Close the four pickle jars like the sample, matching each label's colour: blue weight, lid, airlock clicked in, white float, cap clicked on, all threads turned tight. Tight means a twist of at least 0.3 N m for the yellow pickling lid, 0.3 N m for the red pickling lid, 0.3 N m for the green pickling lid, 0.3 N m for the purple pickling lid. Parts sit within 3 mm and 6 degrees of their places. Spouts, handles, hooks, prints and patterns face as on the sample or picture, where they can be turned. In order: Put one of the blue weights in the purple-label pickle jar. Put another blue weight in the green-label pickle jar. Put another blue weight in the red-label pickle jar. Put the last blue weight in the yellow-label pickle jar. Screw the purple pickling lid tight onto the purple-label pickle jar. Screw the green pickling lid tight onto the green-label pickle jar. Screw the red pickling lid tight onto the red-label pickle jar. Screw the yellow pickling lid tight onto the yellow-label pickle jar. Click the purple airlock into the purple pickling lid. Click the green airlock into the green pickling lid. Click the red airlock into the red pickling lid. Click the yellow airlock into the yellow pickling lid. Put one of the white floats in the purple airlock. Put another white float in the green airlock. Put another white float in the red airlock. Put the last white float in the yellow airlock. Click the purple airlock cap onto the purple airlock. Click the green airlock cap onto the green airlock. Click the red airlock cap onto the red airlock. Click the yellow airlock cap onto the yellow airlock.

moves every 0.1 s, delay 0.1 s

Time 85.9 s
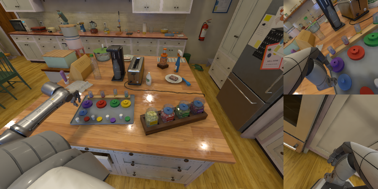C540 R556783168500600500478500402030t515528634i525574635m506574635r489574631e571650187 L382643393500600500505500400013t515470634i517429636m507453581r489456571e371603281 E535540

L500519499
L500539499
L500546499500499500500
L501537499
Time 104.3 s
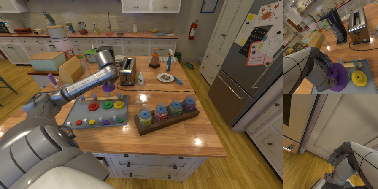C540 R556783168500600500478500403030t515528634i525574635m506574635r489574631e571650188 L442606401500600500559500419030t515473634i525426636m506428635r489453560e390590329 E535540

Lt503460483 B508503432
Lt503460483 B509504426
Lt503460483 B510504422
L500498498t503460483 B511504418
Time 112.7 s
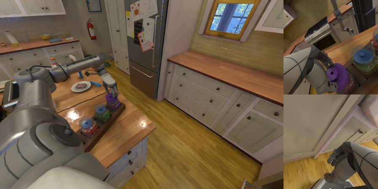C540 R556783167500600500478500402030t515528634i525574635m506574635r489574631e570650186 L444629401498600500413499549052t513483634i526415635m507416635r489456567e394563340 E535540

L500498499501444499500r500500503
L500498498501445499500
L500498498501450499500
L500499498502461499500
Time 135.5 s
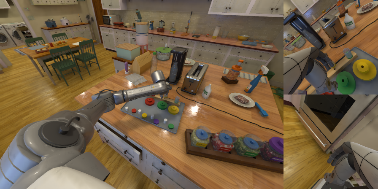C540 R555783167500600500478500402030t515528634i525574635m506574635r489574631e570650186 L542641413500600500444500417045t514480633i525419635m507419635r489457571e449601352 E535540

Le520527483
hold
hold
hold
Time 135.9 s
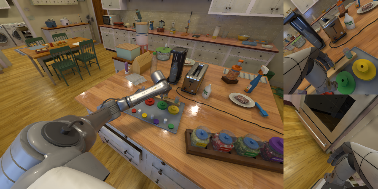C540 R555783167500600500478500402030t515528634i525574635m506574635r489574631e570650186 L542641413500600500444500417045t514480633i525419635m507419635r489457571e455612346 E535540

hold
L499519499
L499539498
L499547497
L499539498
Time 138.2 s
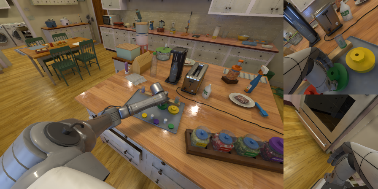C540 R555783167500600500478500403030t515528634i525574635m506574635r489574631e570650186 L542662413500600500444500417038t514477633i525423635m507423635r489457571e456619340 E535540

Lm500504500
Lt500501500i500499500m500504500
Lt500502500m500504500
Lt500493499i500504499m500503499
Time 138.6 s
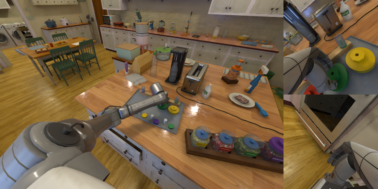C540 R555783167500600500478500403030t515528634i525574635m506574635r489574631e570650186 L542662413500600500444500417036t514477634i526424635m507426635r489457571e456619340 E535540

Lt502476495i499512498m500508497r500500497
L499498499t502473493i499513497m500509496
L499490499t501480495i499509498m500508497r500500497
L499479499499499500500t502477494i498512497m499510496r500500497
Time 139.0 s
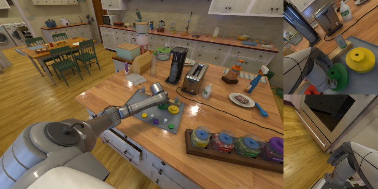C540 R555783167500600500478500403030t515528634i525574635m506574635r489574631e570650186 L542662413500600500444500417031t515474634i526426635m507427635r489456569e456619340 E535540

L495467498500496500500t502473492i498514496m499512495r500500497
L489459496500492500500t502472491m499513495r500500497
L478457493500487500500t503468489i498518495m500516494r500499497
L469458491500484500500t504464487i497520494m500517493r500499497
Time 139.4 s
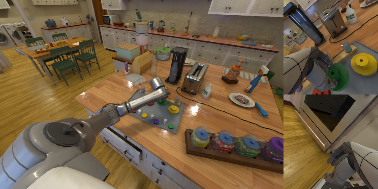C540 R555783167500600500478500403030t515528634i525574635m506574635r489574631e570650186 L539649412500600500451500413031t515473634i526426635m506428635r489456565e454617341 E535540

L462462489500482500500t504461484i497522493m500519492r500499497
L460465488499482500500t504460484r500499497
L459466488499481501500t504460484
L459465488499481501500t504460484r500499499
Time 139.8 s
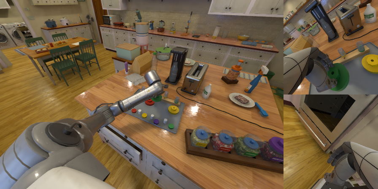C540 R555783167500600500478500403030t515528634i525574635m506574635r489574631e570650186 L524634408501600500474501403030t515473634i527426635m507428635r489455561e447617341 E535540

L459465487499482501500t504460484r500499499
L459465487499482501500t504460484e487494503
L459466487500481501500t504460484
L459466488500481501500t504460484e486487507
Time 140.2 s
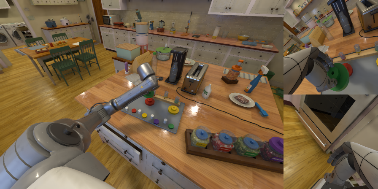C540 R555783168500600500478500403030t515528634i525574635m506574635r489574631e570650186 L508620403501600500499500400030t515473634i527426635m507428635r489454560e441616341 E535540

L460466489499482501500t504460484e459457520
L462467489499484501500t504460484e438428527
L472478492499489501500t504460484e452440519
Lt504460484e481472507
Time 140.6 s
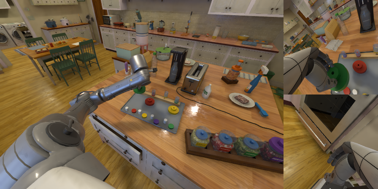C540 R555783167500600500478500403030t515528634i525574635m506574635r489574631e570650187 L492607399500600501523501403030t515473634i527426635m507428635r489454560e426601347 E535540

L499498498t505460484i496522493
Lt505460484
Lt505460484
Lt505460484
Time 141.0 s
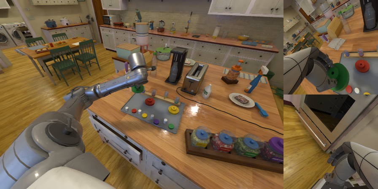C540 R555783167500600500478500403030t515528634i525574635m506574635r489574631e569650187 L491606399500600500525500403030t515473634i526426635m507428635r489454560e421594348 E535540

L498499498500499500500t505460484
Lt505460484
L500499498t505460484
Lt505460484
Lt505460484
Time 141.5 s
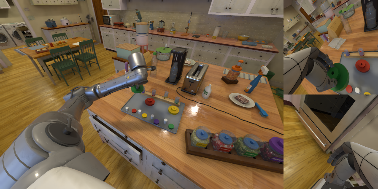C540 R555783168500600500478500402030t515528634i525574635m506574635r489574631e569650187 L491607399500600500526500403030t515473634i526426635m507428635r489454560e421594348 E535540

Lt505460484
Lt505460484 B500500498
Lt505460484 B500500492
Lt505460484 B500500482
Lt505460484 B500500471
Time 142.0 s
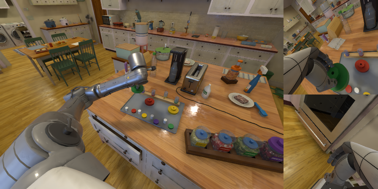C540 R555783167500600500478500403030t515528634i525574635m506574635r489574631e570650187 L491606398500600500526500403030t515473634i526426635m507428635r489454560e421594348 E535540

Lt505460484 B500500461
Lt505460484 B499500452
Lt505460484 B499500444
Lt505460484 B500500436
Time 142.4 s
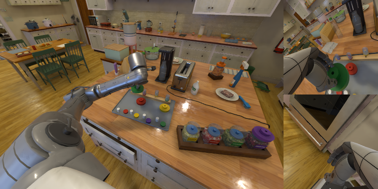C540 R555783167500600500478500403030t515528634i525574635m506574635r489574631e569650187 L491607398500600500526500403030t515473634i526426635m507428635r489454560e421594348 E535540

Lt505460484 B500500428
Lt505460484 B499499423
Lt505460484 B499499419
Lt505460484 B500500416
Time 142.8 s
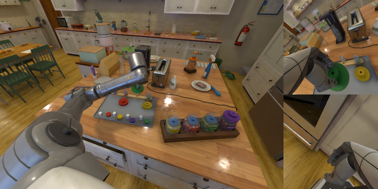C540 R555783167500600500478500403030t515528634i525574635m506574635r489574631e570650187 L491607398500600500526500403030t515473634i526426635m507428635r489454560e421594348 E535540

Lt505460484 B500500414
Lt505460484 B499500414
Lt505460484 B499500416
Lt505460484m499518493 B499500419
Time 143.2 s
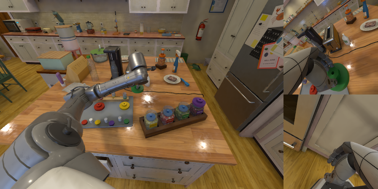C540 R555783167500600500478500403030t515528634i525574635m506574635r489574631e569650187 L491607398500600500526500403030t515473634i526426635m507428635r489454560e421594348 E535540

Lt505460484 B500500423
Lt505460484 B500500427
Lt505460483 B500500433
Lt505460483 B499499440
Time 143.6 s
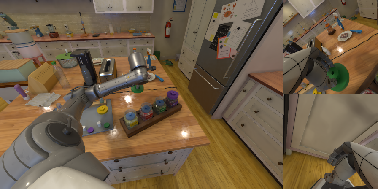C540 R555783168500600500478500402030t515528634i525574635m506574635r489574631e569650187 L491606398500600500526500403030t515473634i526426635m507428635r489454560e421594349 E535540

Lt505460483 B499499449
Lt505461484m499519492 B500500458
Lt504461484 B500500468
Lt504461484 B500500479
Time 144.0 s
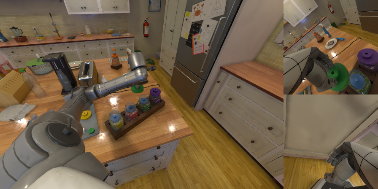C540 R555783168500600501478500402030t515528634i525574635m506574635r489574631e569650187 L491606398500600500526500403030t515473634i526426635m507428635r489454560e421594349 E535540

Lt505461484 B500500489
Lt504461484
Lt504461484
Lt504461484
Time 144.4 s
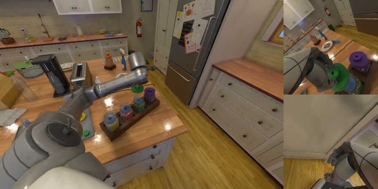C540 R555783167500600500478500402030t515528634i525574635m506574635r489574631e569650187 L491606398500600500526500403030t515473634i526426635m507428635r489454560e421594348 E535540

Lt504461484
Lt504461484
Lt504461484i497523492
Lt504461484
Lt504461484
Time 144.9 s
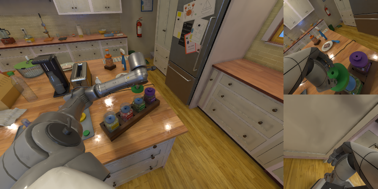C540 R555783167500600500478500403030t515528634i525574635m506574635r489574631e569650187 L491606398500600500526500403030t515473634i526426635m507428635r489454560e421594348 E535540

Lt504461484
Lt505461484
L501505498500499500500t505461484e499499500
L504525499500495500500t505461484e496496500
L505542499500492500500t505461484e493492501
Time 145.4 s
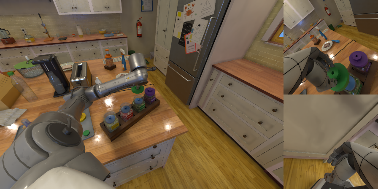C540 R555783168500600500478500402030t515528634i525574635m506574635r489574631e569650187 L491608398500600500527500404030t515473634i527426635m507428635r489454560e421594348 E535540

L503543499500494500500t505461484e491490501
L501534499t505461484e493495499
L500522498t505461484e496501497
L500514498t505461484
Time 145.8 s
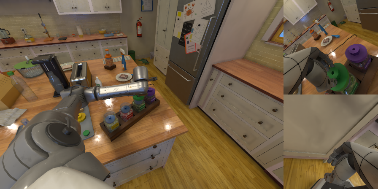C540 R555783167500600500478500402030t515528634i525574635m506574635r489574631e570650187 L492625399500600500533500406030t515473634i527426635m507428635r489454560e418591348 E535540

L500510498t505461484
L500508498t505461484
Lt505461484
L501502498500500500500t505461484
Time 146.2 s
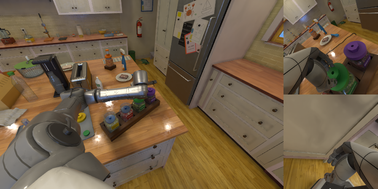C540 R555784168500600500478500403030t515528634i525574635m506574635r489574631e569650187 L492629399500600500533500406030t515473634i527426635m507428635r489454560e417593347 E535540

Lt505461484
Lt505461484
L501501499500506500500t505461484
L500501499499525500500t505461484
L500500500499543500500t505461484
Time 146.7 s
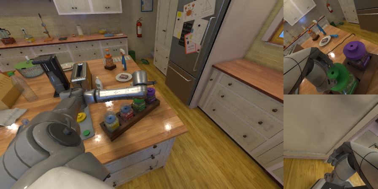C540 R555784168500600500478500403030t515528634i525574635m506574635r489574631e569650188 L492629399500600501527500404030t515473634i527426635m507428635r489454560e417593347 E535540

L500500499500552500500t505461484e456467487
L501500499500554499500t505460484
L501501499500553499500t505461484
L501500499500553499500t505461484
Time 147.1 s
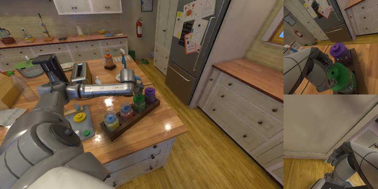C540 R556783168500600500478500402030t515528634i525574635m506574635r489574631e570650187 L493629400499600500458500409030t515473634i527426635m507428635r489454560e402581343 E535540

L502500499500551499500t505461484
L501501499499549499500t505461484
L501501499499548500500t505460484
L501501499500548500500t505461484
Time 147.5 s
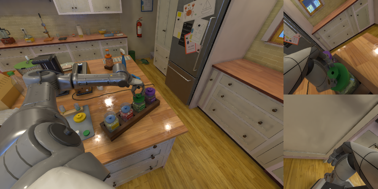C540 R556783168500600500478500403030t515528634i525574635m506574635r489574631e570650187 L493629400499600500409499458030t515473634i527426635m507428635r489454560e397567343 E535540

L502500498500550500500t505461484
L502500498499553499500t505461484
L502500497499554500500t505461484
L502500497499554500500t505461484
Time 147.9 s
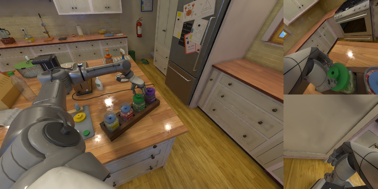C540 R555783168500600500478500402030t515528634i525574635m506574635r489574631e570650187 L493629400500600500404500527030t515473634i527426635m507428635r489454560e406569349 E535540

L501500497500554501500t505461484i496523492
L501500496500554501500t505461484
L501500496500554501500t505461484
L501500496500553501500t506460484m499518493e549489516
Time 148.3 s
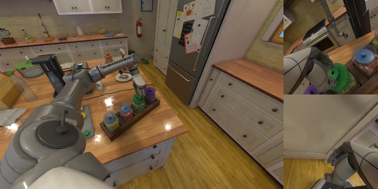C540 R555783167500600500478500402030t515528634i525574635m506574635r489574631e569650187 L494629399501600501448500586030t515473634i526426635m507429635r489454560e425574357 E535540

L500500497500537501500t506460484e534484512
L500500498500517501500t506460484
Lt506460484
Lt506460484
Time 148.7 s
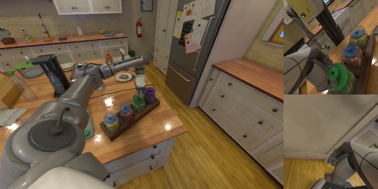C540 R555784167500600500478500403030t515528634i525574635m506574635r489574631e569650187 L494629399500600500488500599030t515473634i526426635m507429635r489454560e437570361 E535540

Lt504466488i497520494m499515494
L500499498500502500500t502485496i498508498m500507498
L500499498500503500500t500501500i499500500m501500500e504495502
Li500499500m500499500e504494502
